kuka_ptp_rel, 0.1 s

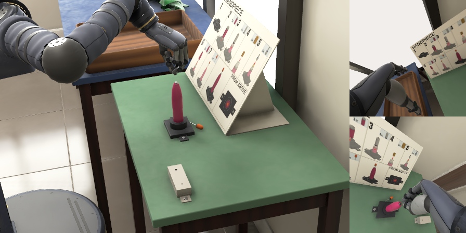R joints 120 80 -109 129 63 -90 82, 450 -378 192, 0 0 -100, 82 -57 0, 0, tips 15 42 124, 24 50 125, 6 50 125, -10 40 65, -22 40 58. L joints 115 15 -82 97 79 -96 80, 508 -24 334, 0 0 -100, -100 0 0, 96, tips 15 12 123, 21 -106 124, 4 -106 125, -13 -107 122, -28 -104 102. Torso joints 605. Base. Camera -37 -1609 822, 31 80 -51, 92 -39 -6

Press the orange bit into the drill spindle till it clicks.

R: PTP_REL {A1 -0.27, A2 0.09, A3 -0.13, A4 0.06, A5 -0.31, A6 0.24, A7 0.11}
R: SET_thumb({thumb_x -1.2, thumb_y -9.7, thumb_z 3.8})
R: SET_index({index_x 0.9, index_y 3.6, index_z 1.5})
R: SET_middle({middle_x 0.6, middle_y 4.2, middle_z 2.5})
R: SET_ring({ring_x 0.0, ring_y 0.0, ring_z -1.2})
